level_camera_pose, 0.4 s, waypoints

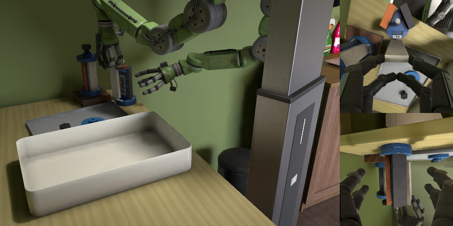R -125 499 1376, -93 31 -22, 23 0 -97, 115, tips 18 -66 147, 18 65 147, -18 65 147, -18 -65 146. L -245 396 1299, 0 100 1, 77 1 -63, 34, tips 19 25 147, 18 -25 147, -18 -6 141, -18 7 141. Base. Camera 580, 0 42 91, 100 0 0
R469625594407531478523500403115t500500500i500500500m500500500r500500500 L439599575500600501577501437034t500500500i500500500m500500500r500500500 B500500500

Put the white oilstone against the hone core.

R469625594408531478523500403115r500500501 L445601578492599506577510437019t500473489i499537483m500517491r500482491
